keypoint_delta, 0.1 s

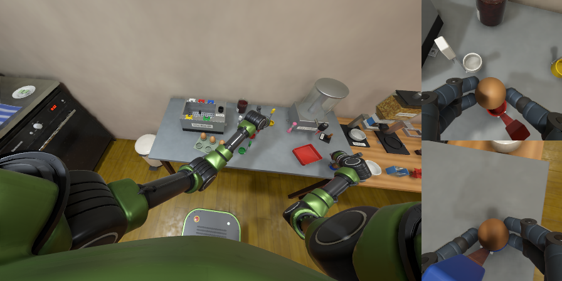R 732 764 314, 55 83 13, 23 0 -97, 31, tips 0 -24 145, 12 23 146, -12 25 146. L 263 687 550, -4 83 55, 100 1 6, 31, tips 0 24 145, 12 -24 146, -12 -25 146. Base. Camera 808, 0 85 53, 100 0 0

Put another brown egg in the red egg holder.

R500500500503501485496501514t500510497i500492498m500492498 L518522508488498500516499502t500490497i500507498m500509498
